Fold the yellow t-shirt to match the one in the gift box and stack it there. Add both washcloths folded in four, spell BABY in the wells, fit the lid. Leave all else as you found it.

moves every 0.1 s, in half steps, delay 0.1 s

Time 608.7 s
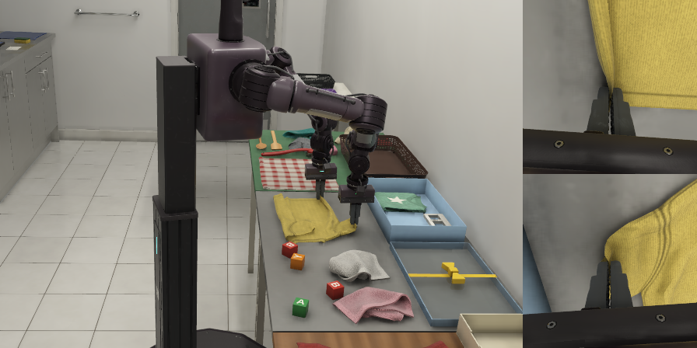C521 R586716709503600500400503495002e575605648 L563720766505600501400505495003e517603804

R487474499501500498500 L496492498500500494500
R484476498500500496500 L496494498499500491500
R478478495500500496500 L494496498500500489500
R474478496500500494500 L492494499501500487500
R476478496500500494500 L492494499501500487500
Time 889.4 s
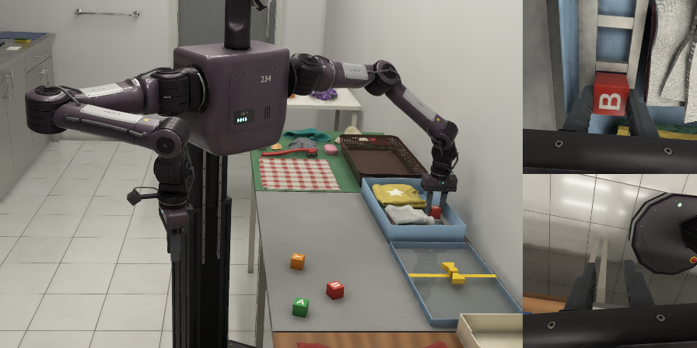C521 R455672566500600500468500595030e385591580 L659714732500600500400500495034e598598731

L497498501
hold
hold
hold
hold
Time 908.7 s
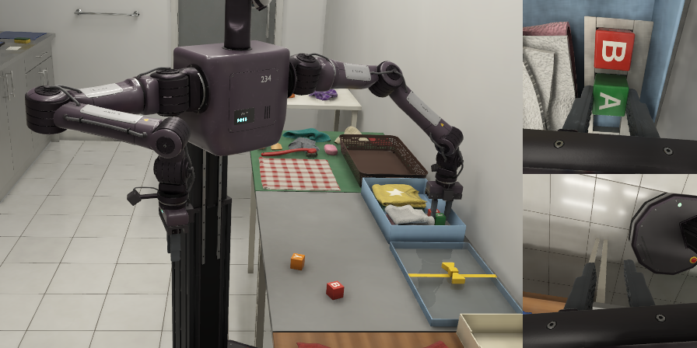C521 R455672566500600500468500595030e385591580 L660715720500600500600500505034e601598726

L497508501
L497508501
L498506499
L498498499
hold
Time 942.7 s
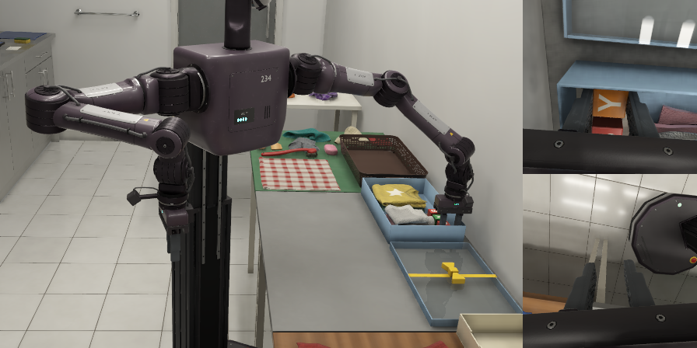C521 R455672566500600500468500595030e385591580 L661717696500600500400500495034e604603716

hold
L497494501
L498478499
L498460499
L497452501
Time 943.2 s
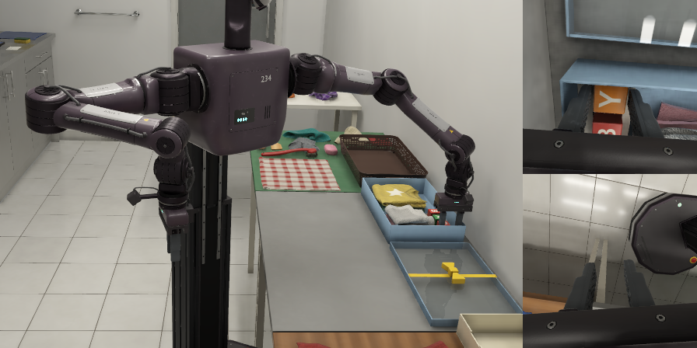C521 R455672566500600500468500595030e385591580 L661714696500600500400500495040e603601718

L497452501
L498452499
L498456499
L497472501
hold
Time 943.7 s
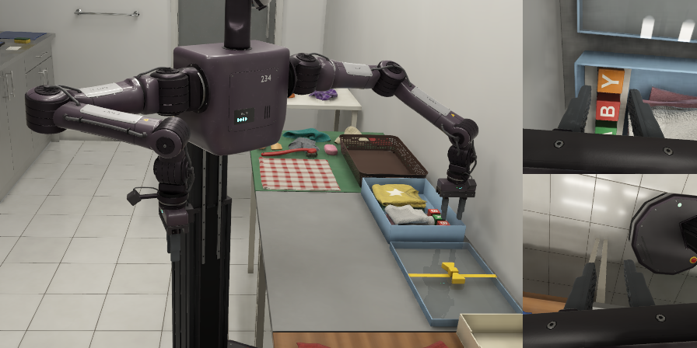C521 R455672566500600500468500595030e385591580 L661702696500600500400500496040e602596724

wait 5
L498496499
hold
hold
hold
L479492513500516500500
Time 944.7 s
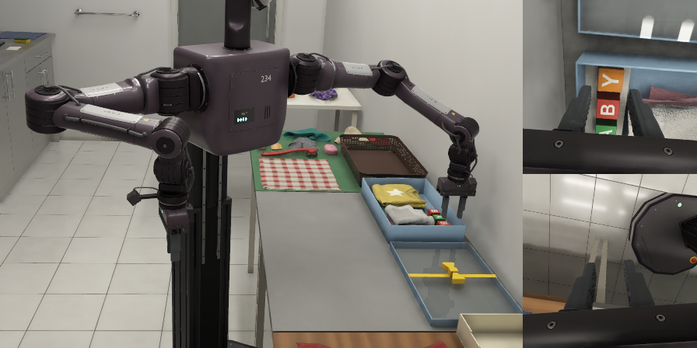C521 R455672566500600500468500595030e385591580 L661701696500600500400500495040e602596724

L463488526500532500500
L459484533500538500500
L459484533500538500500
L459486531500538500500
L460488529502538501500
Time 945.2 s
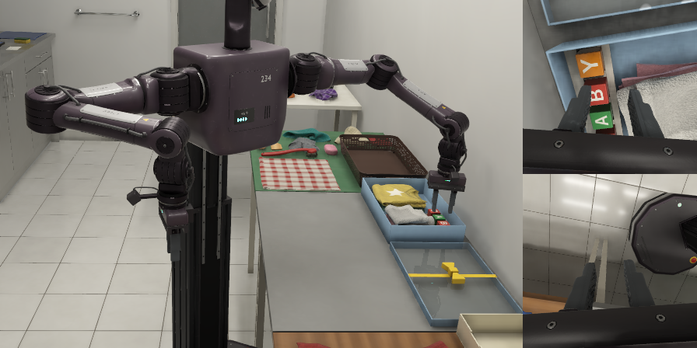C521 R455672566500600500468500595030e385591580 L652698703500600500403500525040e595592737

L462492525502538501500
L465500522499536502500
L467504523499536502500
L464504524500536500500
L465502522500536500500
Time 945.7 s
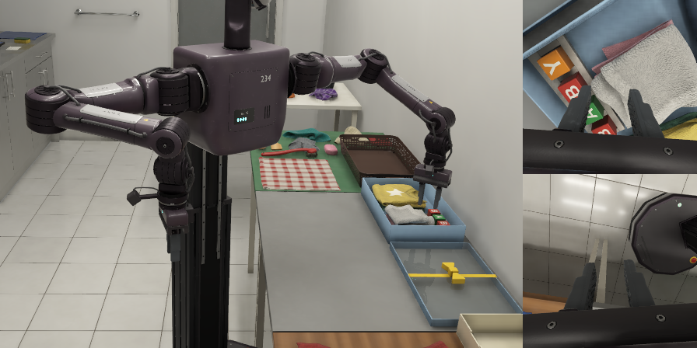C521 R455672566500600500468500595030e385591580 L643698710500600500418499558040e589590745

L466502521500538500500
L466504521500538500500e480498522
L465504522500536500500e478498523
L468502521498536499500e477494525
L466502521498536499500
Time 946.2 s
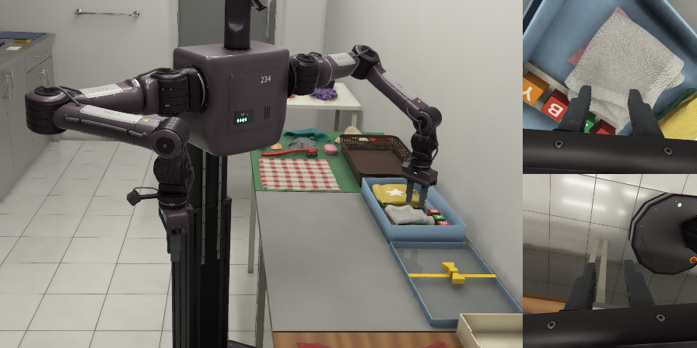C521 R455672566500600500468500595030e385591580 L635699715500600501441499580040e584589750

L466504521500536500500
L465504522500536500500
L467504523500536500500
L465504522500538500500
L465504522500538500500
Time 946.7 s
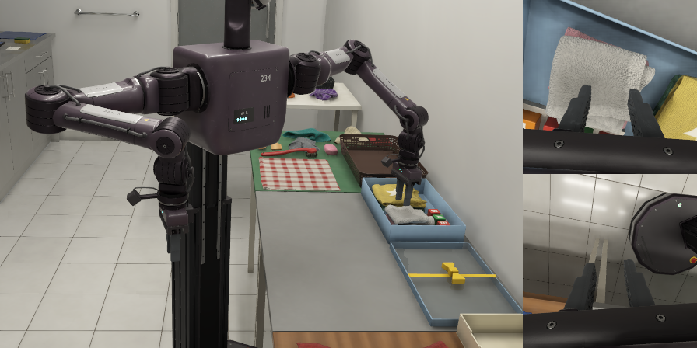C521 R455672566500600500468500595030e385590579 L626701721500600500472500596040e578586755

L468502519500534500500
L479500513500520500500
hold
hold
L498500499500500500500
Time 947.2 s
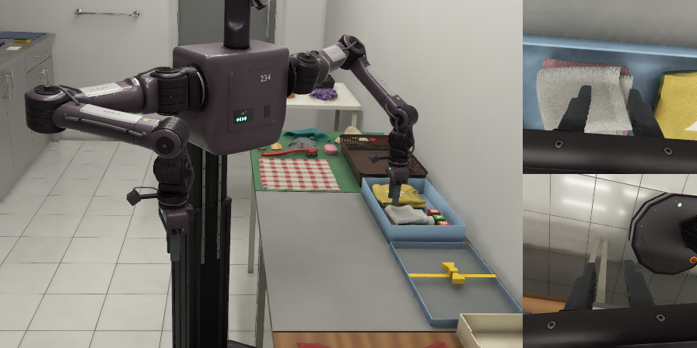C521 R455672566500600500468500595030e385590579 L620701725500600500495500600040e574583757

L498500499500500500495
L495508491
L494514482e511512494
L494518478
L496518479
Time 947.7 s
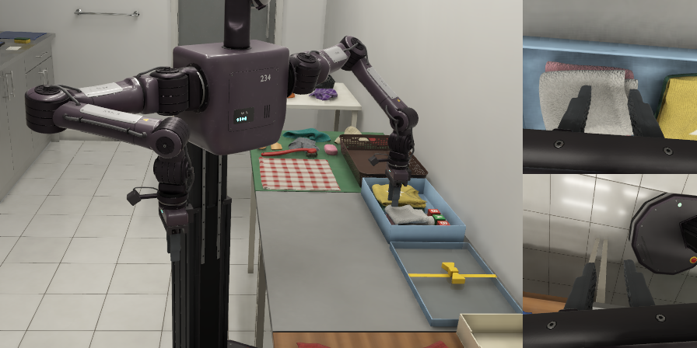C521 R455672566500600500468500595030e385590579 L620703723500600500495500600040e576584757

L496518488500500500495
L496518498
L497520501
L499518502
L504512502
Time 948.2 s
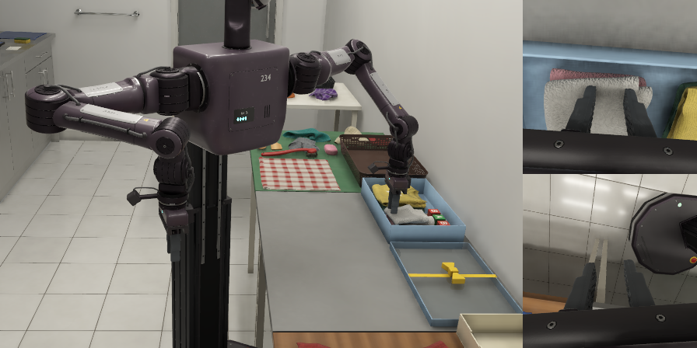C521 R455672566500600500468500595030e385590579 L619709720500600500495500600030e580586754

L511504500
L513498501
L513498501
L513498501
L513498501
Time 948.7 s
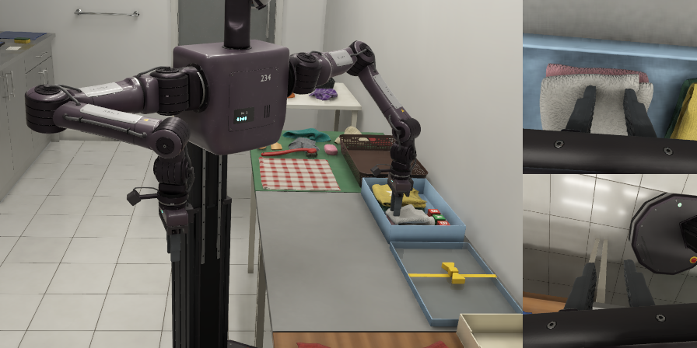C521 R455672566500600500468500595030e385590579 L622711720500600500495500600030e582587752

L513500501
L513500501
L513498501
L512498503
hold
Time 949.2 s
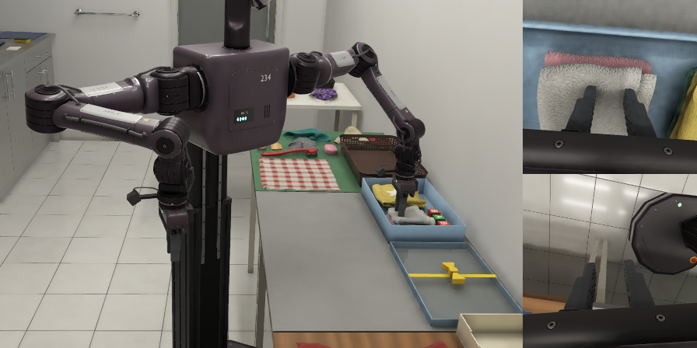C521 R455672566500600500468500595030e385590579 L626711720500600500495500600030e584588750

hold
L498498499
hold
L498496499
L499480502
L499462502
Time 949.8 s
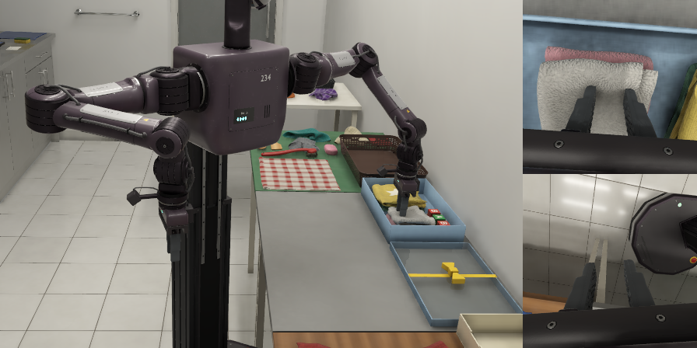C521 R455672566500600500468500595030e385590579 L627710720500600500495500600030e584588750

L498454499498500499500
L500456496498502499503
L505470476500514500500e500506500
L511484453500526500504
L513490441500532500500
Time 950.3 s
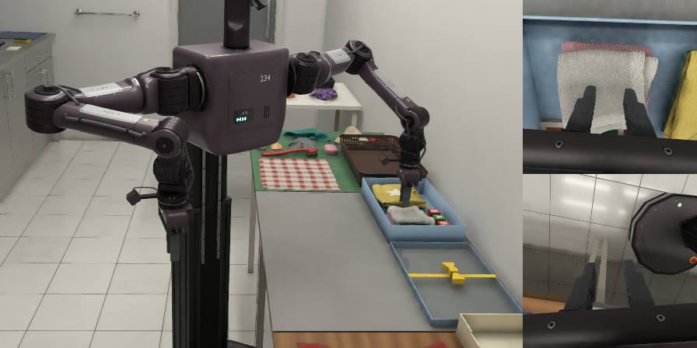C521 R455672566500600500468500595030e385591579 L629700715500600499505501600030e581587752

L513490441502532501506
L515490443500532500500
L515490443500532500506
L512490444500532500500
L513488443500532500500
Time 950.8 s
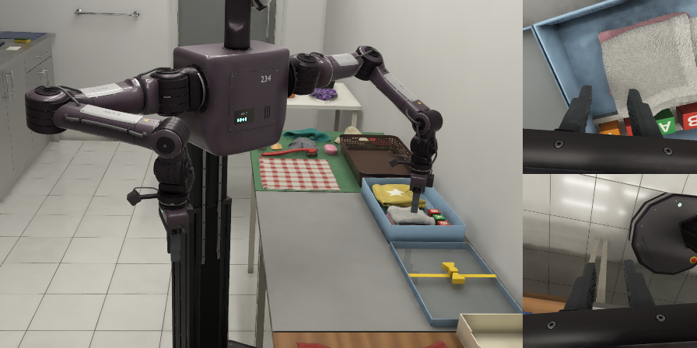C521 R455672566500600500468500595030e385591580 L633698699500600500536500593039e589590744

L513488441500532500500
L513490441500532500503
L513496436500534500500
L511504431500536500500
L509506426498536499500
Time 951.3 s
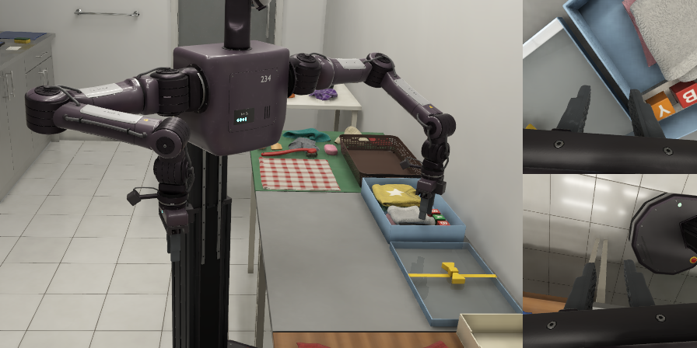C521 R455672566500600500468500595030e385591580 L637696683499600500561500579042e596593736

L510506424498538499500e531510439
L511506427500538500500
L511504427501538498503
L509506426500538500500
L511506425498538499500
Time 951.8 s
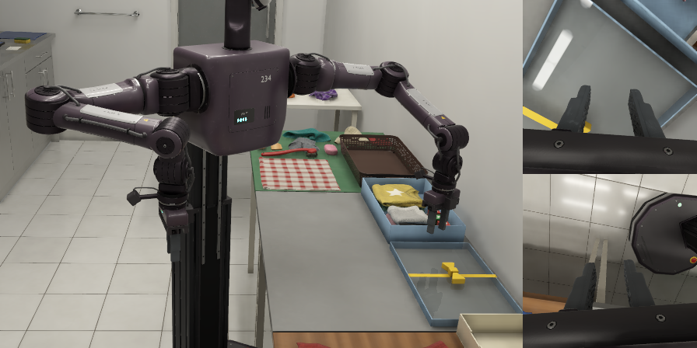C521 R455672566500600500468500595030e385591580 L640699662500600500585500553042e603596720

L511506427498536499500
L510504428500536500500
L511504427500538500500
L510506428501536498500
L507512440501526498500
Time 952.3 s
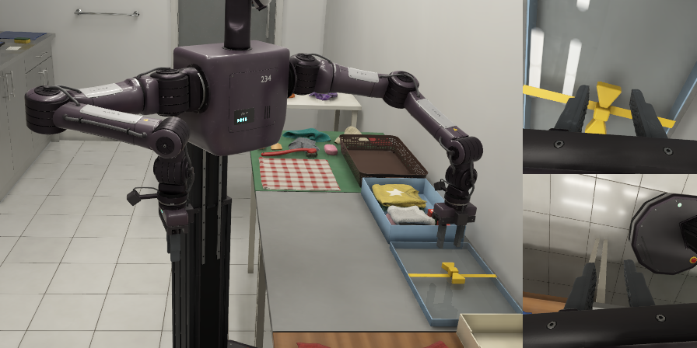C521 R455672566500600500468500595030e385591580 L644701641499600500598501519045e607599699

L502516453498516499500
L501518461498512499500
L501516466500510500500
L500508478500506500500
hold
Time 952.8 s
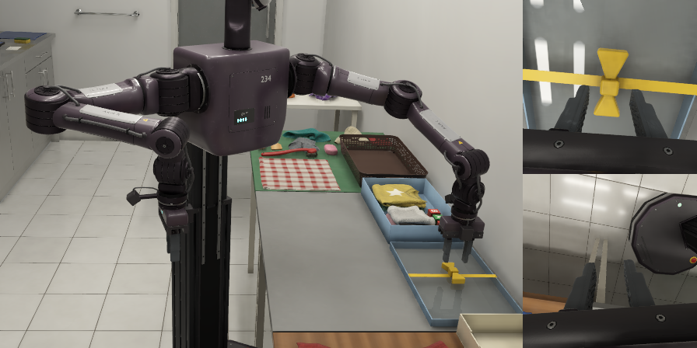C521 R455672566500600500468500595030e384591580 L645705629499600500600501505045e606602684

hold
hold
hold
hold
L499500502
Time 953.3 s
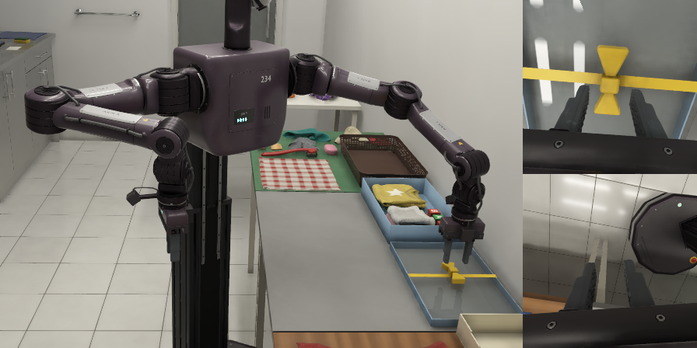C521 R455672566500600500468500595030e384591580 L645705629499600500600501505045e606603683

hold
hold
hold
L498522506501500498496
L498544506501500498495
L497542503
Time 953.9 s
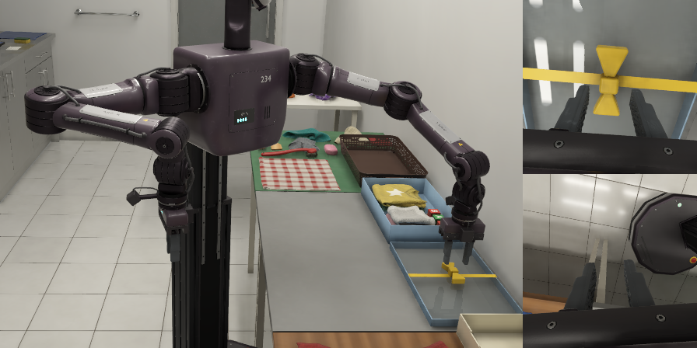C521 R455672566500600500468500595030e385591580 L645707629500600500600500505045e605604682

L497526501
L499518502
L497516503
hold
L499500502
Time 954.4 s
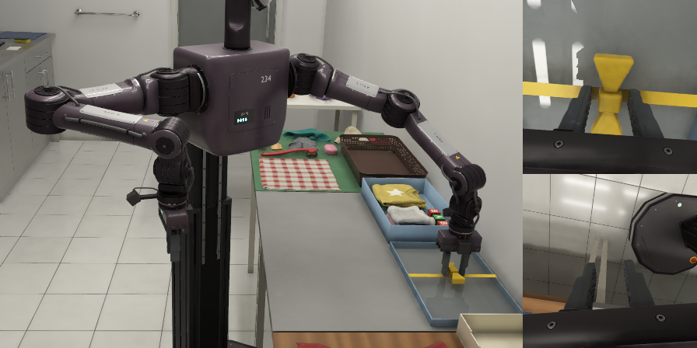C521 R455672566500600500468500595030e384591580 L645716629500600500600500505040e604608679

hold
hold
L499498502498500499461
hold
hold
hold
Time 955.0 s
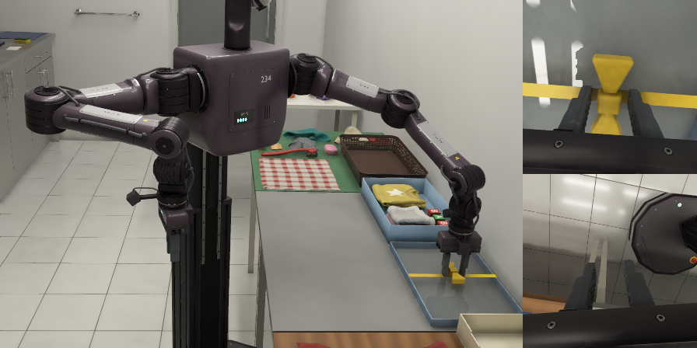C521 R455672566500600500468500595030e385591580 L645716629500600500600500505040e604608679

hold
hold
hold
hold
hold
hold
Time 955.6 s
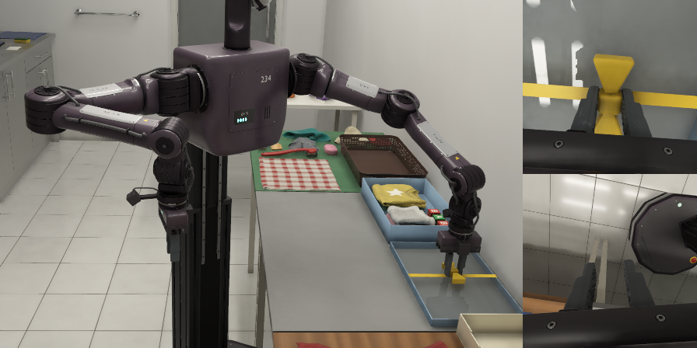C521 R455672566500600500468500595030e385591580 L645716629500600500600500505023e604608679

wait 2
L497488503
L497480503
L499474502500498500500
L499472502
L497466501
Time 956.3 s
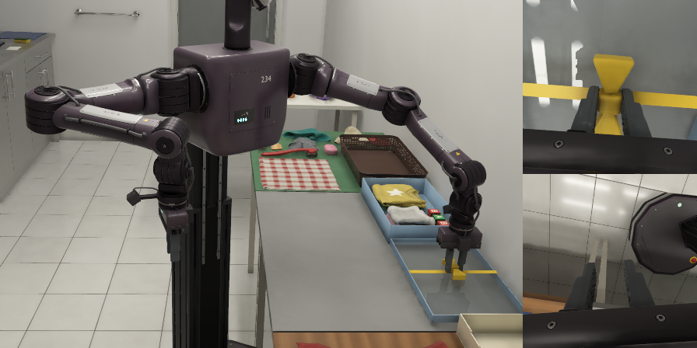C521 R455672566500600500468500595030e384591580 L645712629500600500600500506023e604606681

L497460501
L498458504
L498458506
L498458506
L498458504
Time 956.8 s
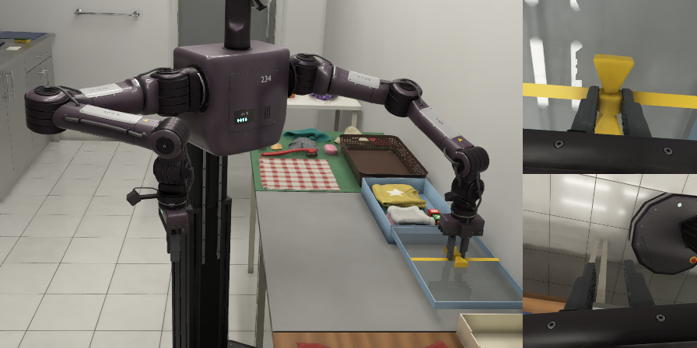C521 R455672566500600500468500595030e384591580 L645702630500600500600500506023e606601685

L497458503
L498460504
L497474503
hold
hold
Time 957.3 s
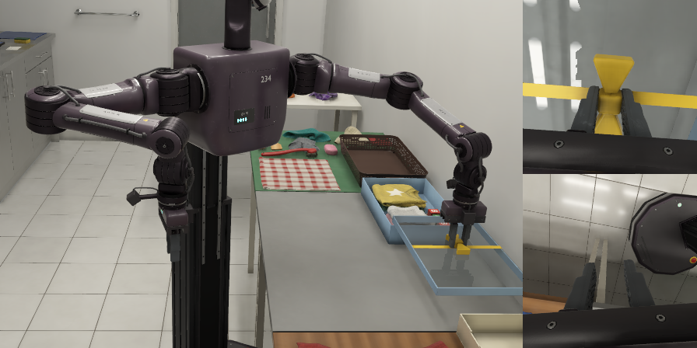C521 R455672566500600500468500595030e385591580 L644693630500600500600500506023e607597689

hold
L496498535
L494498567e507488552
L495498582500500500500
L495498580
L495498580
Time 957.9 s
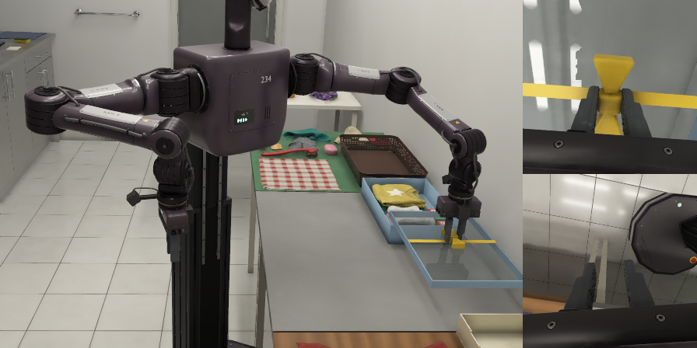C521 R455672566500600500468500595030e384591580 L644693641500600500600500505023e607595699

L494500578
L493500575
L493498575
L494496578
L494498578
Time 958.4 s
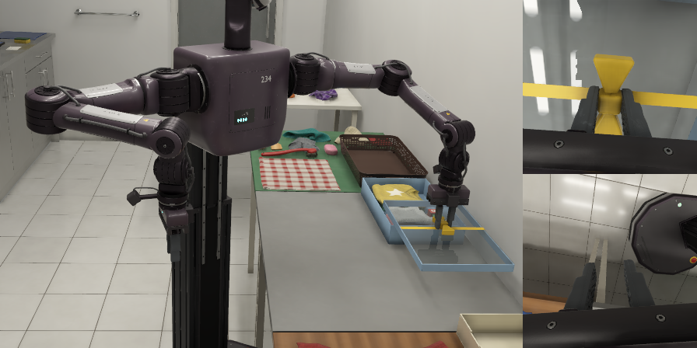C521 R455672566500600500468500595030e385591580 L643694662500600500600500505023e604594718

L494498578
L495498576
L495498576
L495498576
L492498577
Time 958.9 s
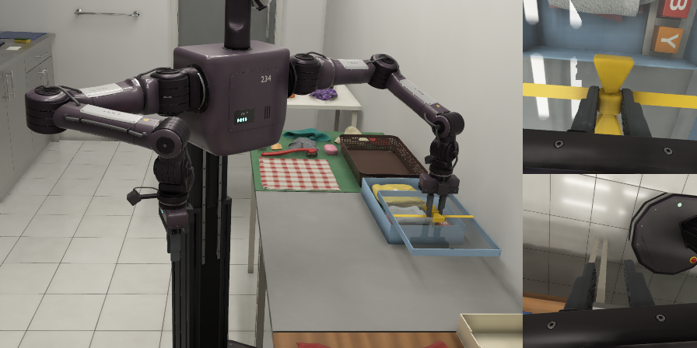C521 R455672566500600500468500595030e385591580 L642694683500600500600500505023e597592733

L492498577
L495498576
L495498576
L493498575
L493498575
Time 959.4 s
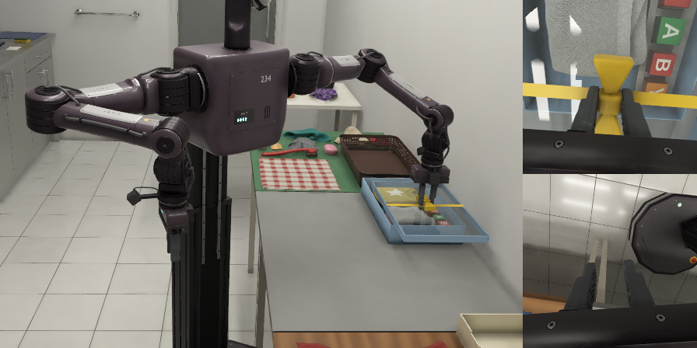C521 R455672566500600500468500595030e385591580 L641694704500600500600500505023e589590745

L495496576
L494496578502498501500e475500524
L492498577e476502522
L493500571
L495502554
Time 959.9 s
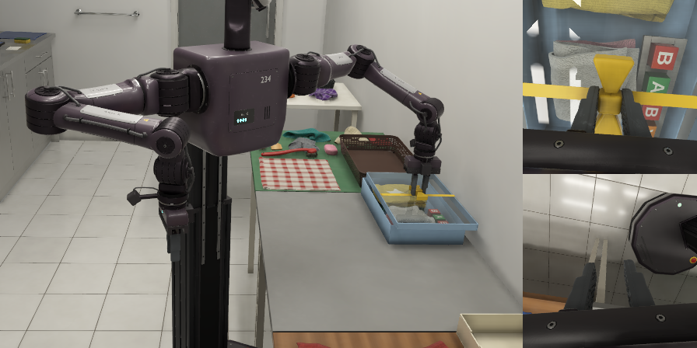C521 R455672566500600500468500595030e385591580 L640694725499600501600500506023e581589752

L496506537
L496508524
L496508524
L496508524
L496506524
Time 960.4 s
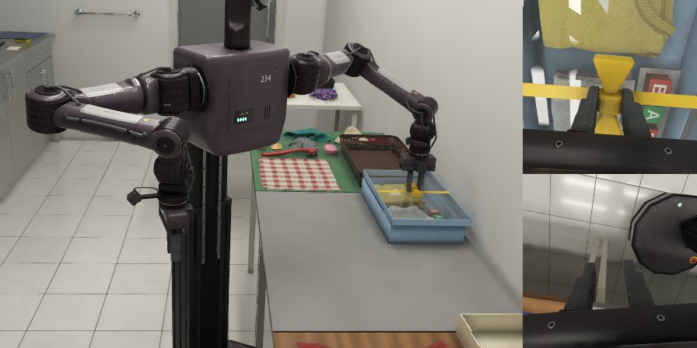C521 R455672566500600500468500595030e385591579 L639697736500600501600500506023e579588754

L496502516
hold
hold
hold
L498498499
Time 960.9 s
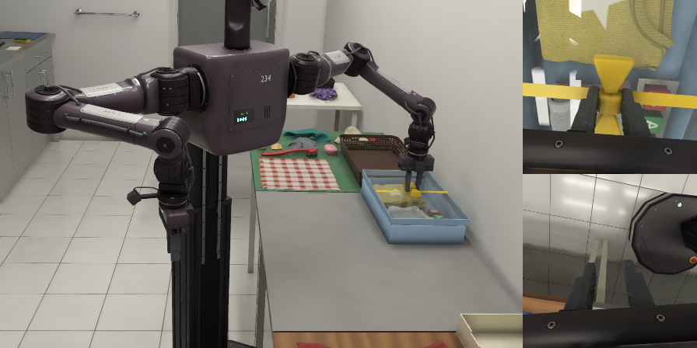C521 R455672566500600500468500595030e385591580 L639698739500600501600500506023e579588754

L496498498
L495498496498502499500
L493498495
L494496493498500499500
L496496494
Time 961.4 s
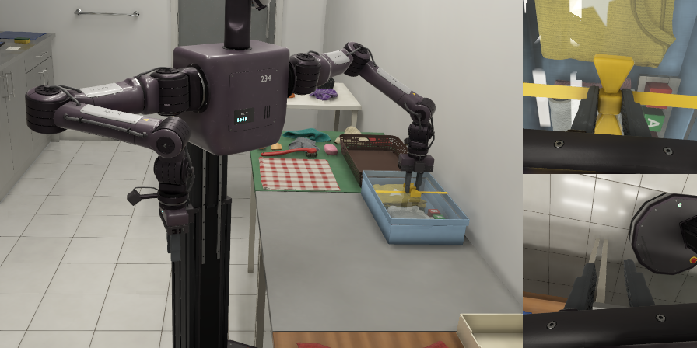C521 R455672566500600500468500595030e385591579 L639698738500600500600500505023e579588755

hold
hold
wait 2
L496496500
hold
hold
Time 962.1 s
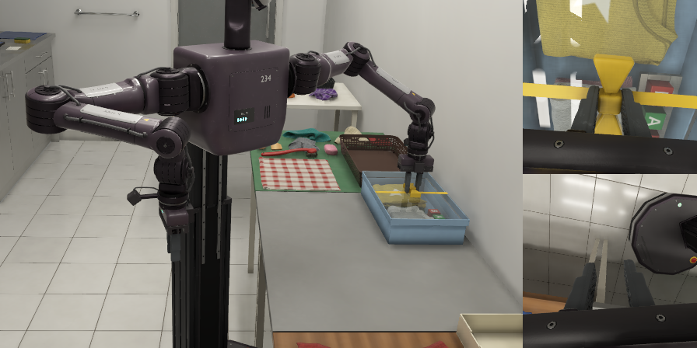C521 R455672566500600500468500595030e385591579 L639698738500600499600500505023e578588755

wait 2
L496498500
hold
L497498501
L497500501
L497502501
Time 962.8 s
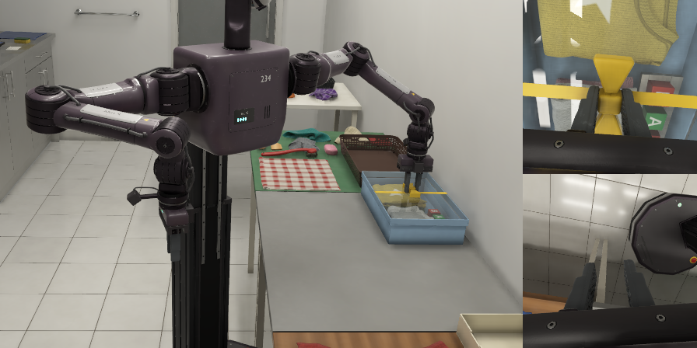C521 R455672566500600500468500595030e385591579 L638698738500600499600500505023e578588755

L498504499
L498504499
L498504499
L497504501
L496504500
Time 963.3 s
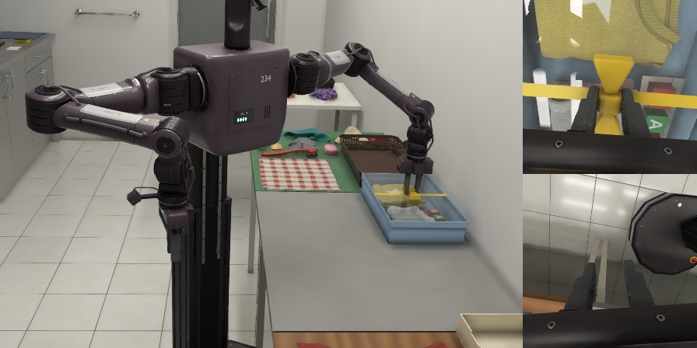C521 R455672566500600500468500595030e385591579 L638700738500600499600500505023e579588754

L496504500
L498504499
L498504499
L498504499
L497504501
